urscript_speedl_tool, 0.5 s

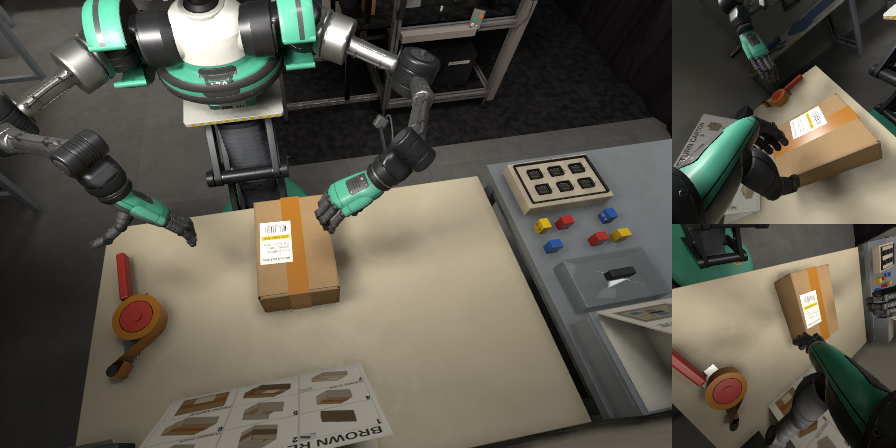R -379 666 343, -27 81 -53, 79 50 37, 96, tips 15 -36 106, 21 130 107, 4 131 108, -13 130 104, -31 125 84. L 12 680 429, -10 99 -1, 96 10 27, 47, tips 15 -16 124, 21 -78 125, 4 -78 125, -13 -79 122, -27 -80 110. Base. Camera 1711, 0 86 51, 100 0 0

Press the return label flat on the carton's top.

speedl(in_tool([0.000, 0.000, 0.000, 0.00, 0.00, 0.00]), a=5) # right
rq_move(0) # right
set_thumb([0.000, 0.000, 0.000]) # right
set_index([0.000, 0.000, 0.000]) # right
set_middle([0.000, 0.000, 0.000]) # right
set_ring([0.000, 0.000, 0.000]) # right
set_little([0.000, 0.000, 0.000]) # right
speedl(in_tool([0.024, 0.132, -0.041, 0.06, 0.00, -0.08]), a=5) # left
rq_move(91) # left
set_thumb([0.000, 0.005, 0.000]) # left
set_index([0.000, -0.005, 0.000]) # left
set_middle([0.000, -0.004, 0.000]) # left
set_ring([0.000, -0.004, 0.000]) # left
set_little([0.000, -0.005, -0.002]) # left
set_base([0.000, 0.000, 0.000])
